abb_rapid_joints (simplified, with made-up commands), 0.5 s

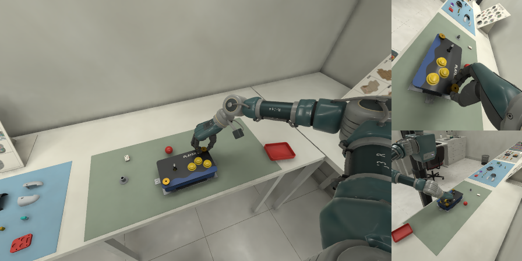R joints 86 62 -106 94 -59 48 118, 513 -208 65, 0 0 -100, 23 97 0, 17, tips 15 31 124, 24 63 125, 6 63 125, -10 40 64, -21 39 57. Torso joints 685. Base. Head -20 46. Camera 129 -33 605, 65 -24 -72, -34 -94 0
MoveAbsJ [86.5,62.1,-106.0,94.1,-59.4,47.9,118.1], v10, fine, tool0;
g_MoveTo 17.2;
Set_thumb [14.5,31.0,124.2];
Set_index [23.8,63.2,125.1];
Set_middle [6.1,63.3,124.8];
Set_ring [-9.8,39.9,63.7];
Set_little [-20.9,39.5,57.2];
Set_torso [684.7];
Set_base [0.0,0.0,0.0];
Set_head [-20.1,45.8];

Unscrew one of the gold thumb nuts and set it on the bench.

MoveAbsJ [83.8,47.8,-101.3,75.0,-53.2,81.5,74.5], v200, fine, tool0;
g_MoveTo 2.2;
Set_thumb [16.9,47.2,119.2];
Set_index [22.8,55.6,123.1];
Set_middle [6.1,56.3,122.8];
Set_ring [-9.8,39.8,59.3];
Set_little [-20.6,40.5,53.7];
